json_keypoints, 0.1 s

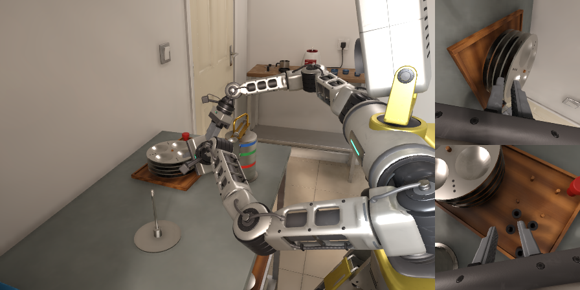R 518 -470 67, 44 24 -86, 48 -88 0, 34. L 549 -253 90, 60 -62 -50, 35 -35 87, 14. Base. Camera 302 654 581, 15 -89 -43, -99 -15 -2
{"right": {"points": [464.3, -498.8, 170.1, 504.6, -445.7, 66.7, 530.6, -493.5, 66.6]}, "left": {"points": [476.8, -178.7, 150.2, 555.4, -259.1, 104.9, 543.4, -247.2, 75.5]}, "base": [0.0, 0.0, 0.000]}

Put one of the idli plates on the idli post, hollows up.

{"right": {"points": [464.3, -498.8, 170.2, 504.6, -445.6, 66.8, 530.6, -493.5, 66.7]}, "left": {"points": [482.7, -184.9, 146.1, 561.3, -265.3, 100.9, 549.4, -253.4, 71.5]}, "base": [-0.2, 0.0, 0.000]}
